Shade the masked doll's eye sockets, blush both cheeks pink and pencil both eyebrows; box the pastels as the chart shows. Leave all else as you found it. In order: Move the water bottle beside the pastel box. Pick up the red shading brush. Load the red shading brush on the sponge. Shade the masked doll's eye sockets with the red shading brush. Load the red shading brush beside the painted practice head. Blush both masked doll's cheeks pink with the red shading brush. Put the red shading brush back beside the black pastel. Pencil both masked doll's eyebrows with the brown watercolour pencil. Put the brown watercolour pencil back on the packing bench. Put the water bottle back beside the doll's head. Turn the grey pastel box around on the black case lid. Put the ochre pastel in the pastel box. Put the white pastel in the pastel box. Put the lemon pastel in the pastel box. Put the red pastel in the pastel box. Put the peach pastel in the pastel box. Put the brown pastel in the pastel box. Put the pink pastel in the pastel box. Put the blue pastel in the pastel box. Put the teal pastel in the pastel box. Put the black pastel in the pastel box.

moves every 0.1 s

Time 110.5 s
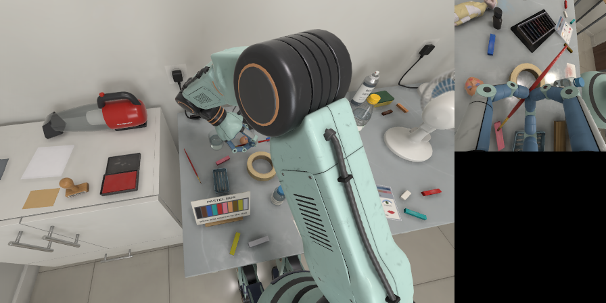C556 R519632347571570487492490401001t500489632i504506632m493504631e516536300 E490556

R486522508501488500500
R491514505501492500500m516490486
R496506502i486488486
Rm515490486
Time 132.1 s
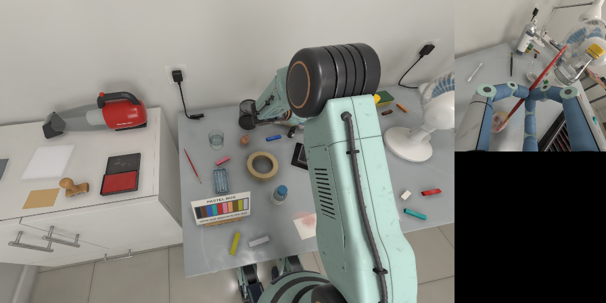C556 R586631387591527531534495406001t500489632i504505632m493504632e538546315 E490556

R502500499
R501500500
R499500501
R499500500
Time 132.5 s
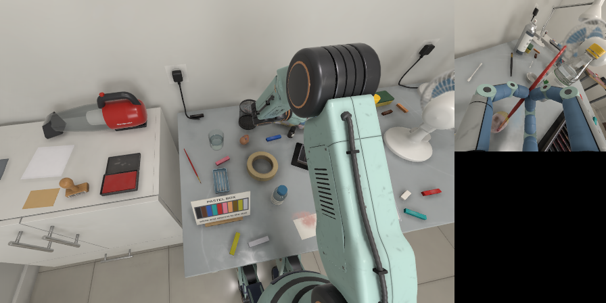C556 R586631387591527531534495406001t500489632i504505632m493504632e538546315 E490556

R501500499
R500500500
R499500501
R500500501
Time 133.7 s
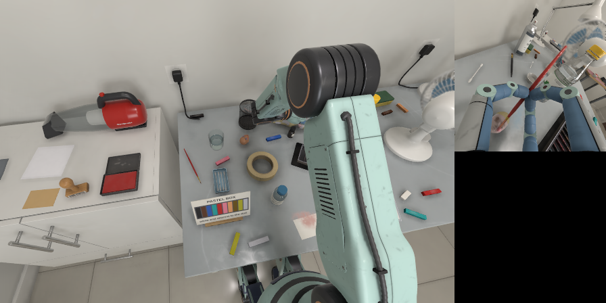C556 R586630388591527531534495406001t500489632i504505632m493504632e538546315 E490556

R502500500
R501500500
R498500501
R499500500
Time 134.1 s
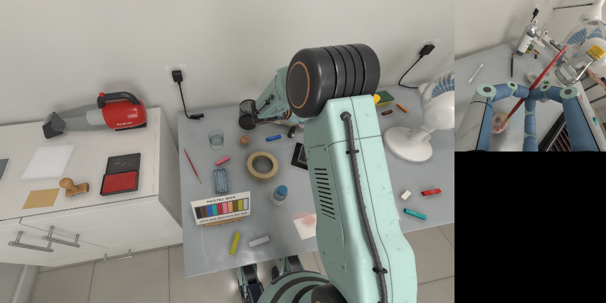C556 R586630388591527531534495406001t500489632i504505632m493504632e538546315 E490556

R502500499
R501500500
R498501500
R499500500
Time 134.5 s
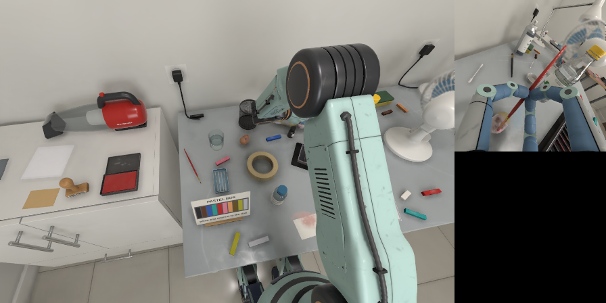C556 R586630388591527531534495406001t500489632i504505632m493504632e538546315 E490556

R502499499
R501500499
R498501500
R499501500
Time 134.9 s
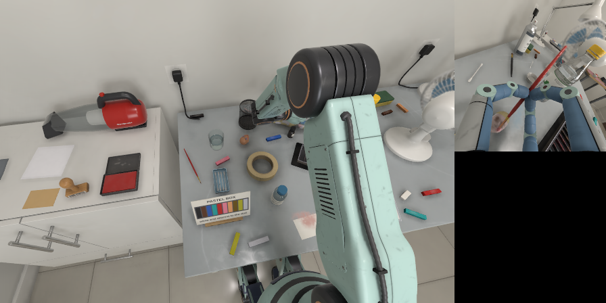C556 R586630388591527531534495406001t500489632i504505632m493504632e538546315 E490556

R501500499
hold
R501500499
hold
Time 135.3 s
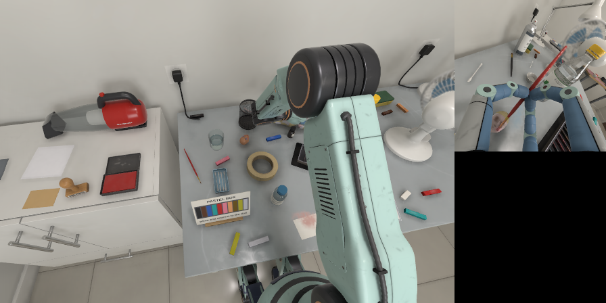C556 R587631387591527531534495406001t500489632i504505632m493504632e538546315 E490556

hold
hold
R499500501
hold
R501500500
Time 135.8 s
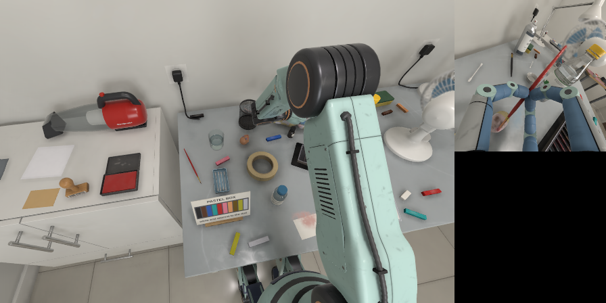C556 R587631388591527531534495406001t500489632i504505632m493504632e538546315 E490556

R502500499
R500500500
hold
R500500500
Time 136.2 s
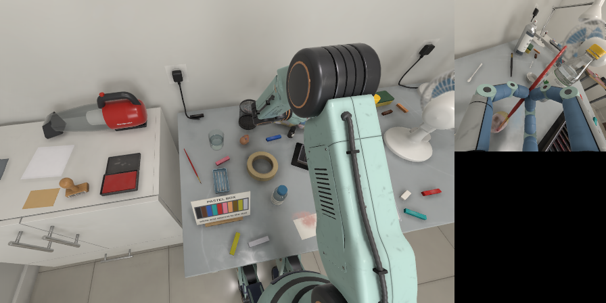C556 R587631388591527531534495406001t500489632i504505632m493504632e538546315 E490556

R501500499
R500500500
R498500501
R500500501
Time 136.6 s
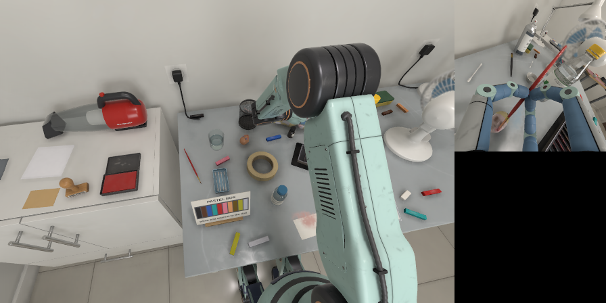C556 R587631388591527531534495406001t500489632i504505632m493504632e538546315 E490556

R502499500
R500500501
R498500502
R499500502
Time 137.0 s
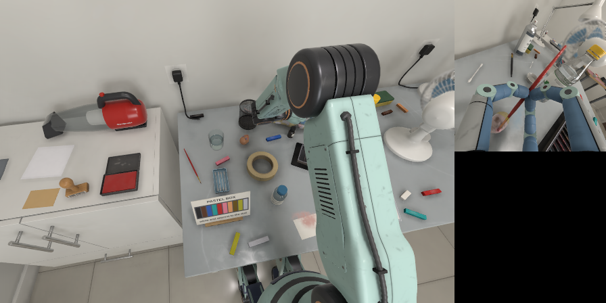C556 R587630388591527531534495406001t500489632i504505632m493504632e538546315 E490556

R502499500
R501500500
R498501501
R499500501
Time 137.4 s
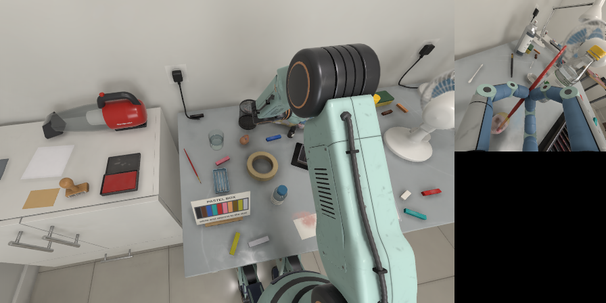C556 R586630388591527531534495406001t500489632i504505632m493504632e538546315 E490556

R502499500
R501500500
hold
hold
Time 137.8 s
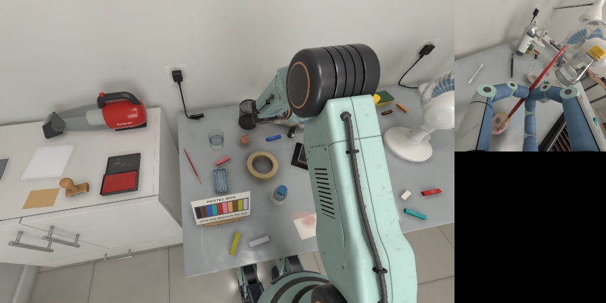C556 R587630388591527531534495406001t500489632i504505632m493504632e538546315 E490556

R502499499
R501500500
R498501500
R499500500
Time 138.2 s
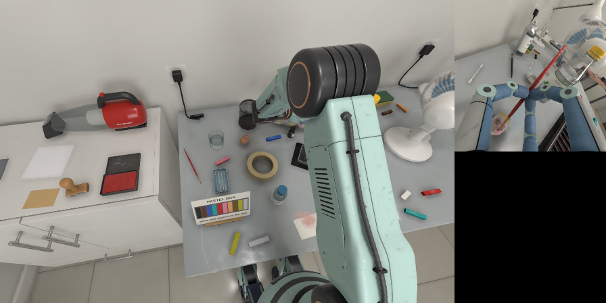C556 R587630388591527531534495406001t500489632i504505632m493504632e538546315 E490556

R502500499
R500500499
R497501500
R499501500
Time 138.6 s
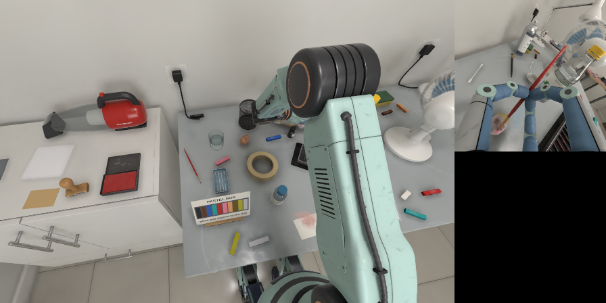C556 R586630388591527531534495406001t500489632i504505632m493504632e538546315 E490556

R502500499
hold
hold
hold
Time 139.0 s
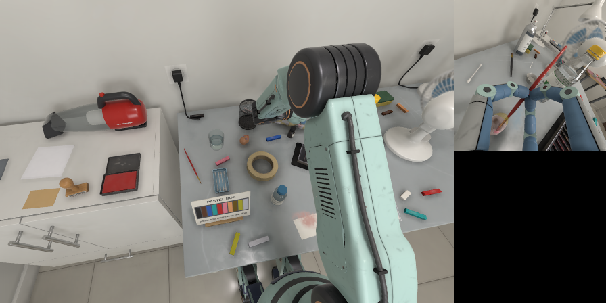C556 R587630388591527531534495406001t500489632i504505632m493504632e538546315 E490556

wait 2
R498498499
R496497500
R499496506
R504496513
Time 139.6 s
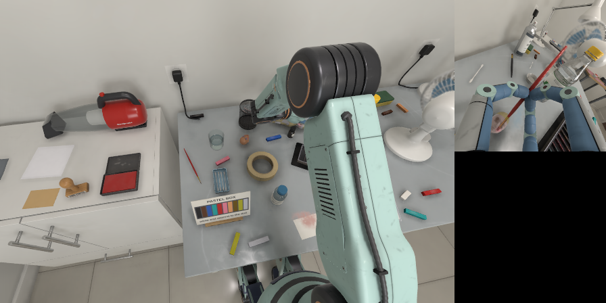C556 R586629389591526531534495406001t500489632i504505632m493504632e538546315 E490556

R508495517
R508495519
R507495517
R505496512
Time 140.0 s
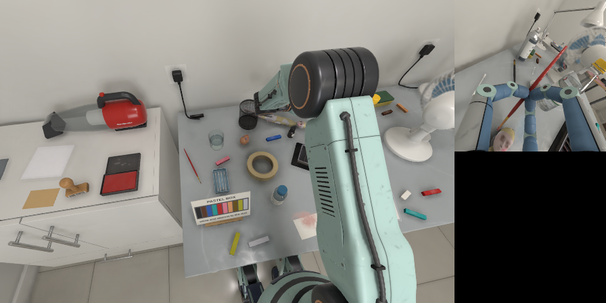C556 R589627396591527531533495406001t500489632i504505632m493504632e540548317 E490556

R503498506
hold
hold
hold
hold
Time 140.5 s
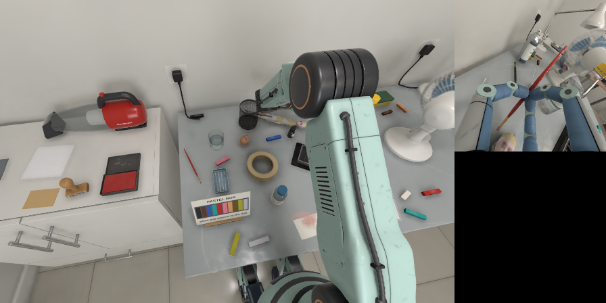C556 R590627398591526531534495406001t500489632i504505632m493504632e541549317 E490556

R491496495500500501500
R481492489500500502500
R470492482499500504500
R461496477499500505500
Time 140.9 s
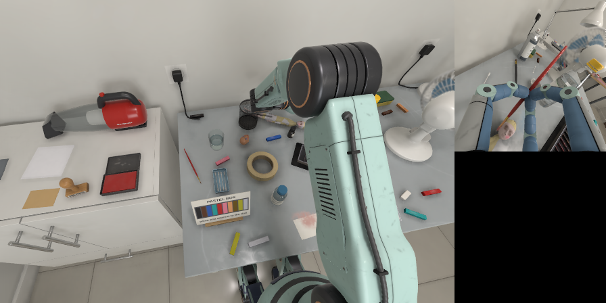C556 R582624393590530531534496406001t500489632i504505632m493504632e537544314 E490556

R454498473499501506500
R451499471499501506500
R450499470498501506500
R451499471498501506500
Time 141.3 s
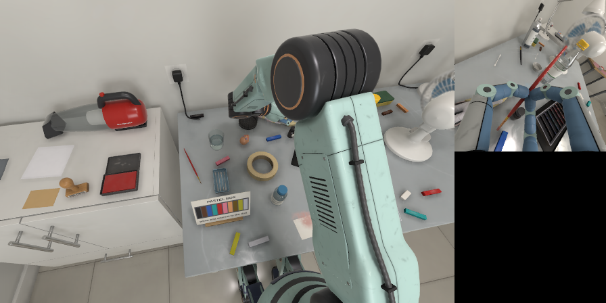C556 R562624381587538531534497406001t500489632i504505632m493504632e529538307 E490556

R450500470499501507500
R450500470499501507500
R450499471498501507500
R449499471498501507500
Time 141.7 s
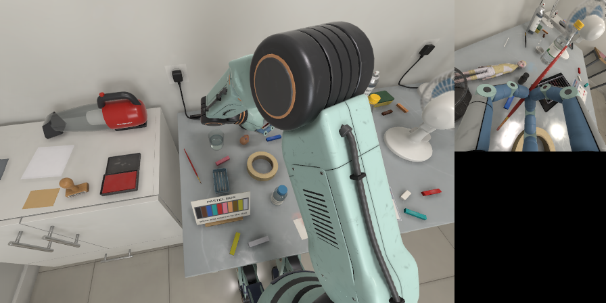C556 R540624368583547530534499406001t500489632i504505632m493504632e521533299 E490556

R450501471498501506500
R452504472499501506500
R460513476499502505500
R467521481499501505500
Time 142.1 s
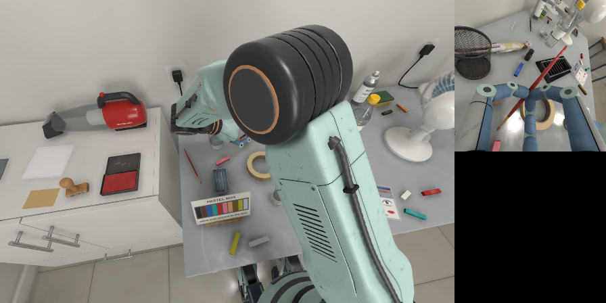C556 R520627356579554528533500406001t500489632i504505632m493504632e513533294 E490556

R479523488
R490518494
R497510498499501501500
hold
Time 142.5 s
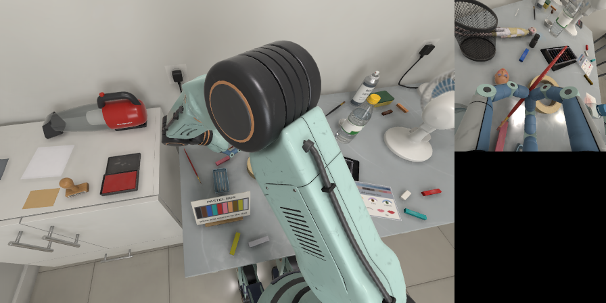C556 R514634353578556527533500406001t500489632i504505632m493504632e509536295 E490556

R500500500
hold
hold
R499504495
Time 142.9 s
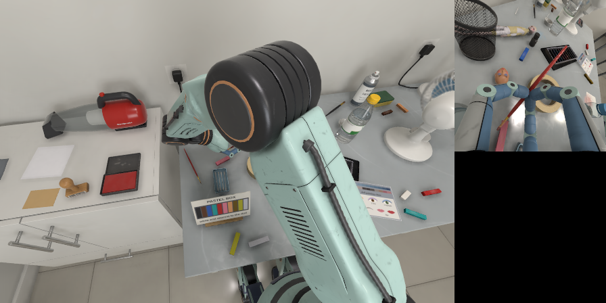C556 R514635353578557527532500405001t500489632i504505632m493504632e509536295 E490556

R499508491
R499509489
R499510490
R499511493
